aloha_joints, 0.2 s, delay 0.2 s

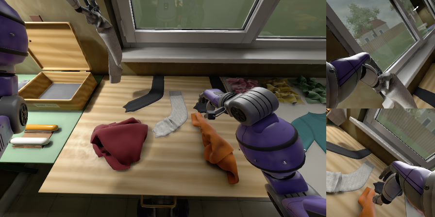R joints 37 31 -14 138 19 -93 27, 451 -175 919, 15 1 -99, 98 10 15, 55, tips 15 12 124, 21 82 126, 4 82 125, -12 82 122. L joints 89 39 -15 89 65 -72 -8, 655 237 1191, 46 -26 -85, -74 41 -53, 0, tips 16 -44 122, 17 -59 126, 4 -56 125, -12 -50 122. Torso joints 420. Base. Head 0 53. Camera 165 0 1293, 61 0 -79, 0 -100 0
[1.555, 0.678, -0.268, 1.552, 1.141, -1.252, -0.134, 0.00, 0.016, -0.044, 0.122, 0.017, -0.059, 0.126, 0.004, -0.056, 0.125, -0.012, -0.050, 0.122, 0.646, 0.533, -0.236, 2.416, 0.331, -1.624, 0.472, 0.57, 0.015, 0.012, 0.124, 0.021, 0.082, 0.126, 0.004, 0.082, 0.125, -0.012, 0.082, 0.122, 0.420, 0.000, 0.000, 0.000, 0.000, 0.919]

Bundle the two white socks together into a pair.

[1.555, 0.678, -0.269, 1.553, 1.140, -1.252, -0.133, 0.00, 0.019, -0.067, 0.110, 0.019, -0.038, 0.118, 0.005, -0.046, 0.120, -0.012, -0.050, 0.122, 0.561, 0.766, 0.056, 2.241, 0.889, -1.339, 0.079, 0.58, 0.015, 0.012, 0.124, 0.021, 0.083, 0.125, 0.004, 0.081, 0.126, -0.012, 0.083, 0.121, 0.420, 0.000, 0.000, 0.000, 0.000, 0.918]
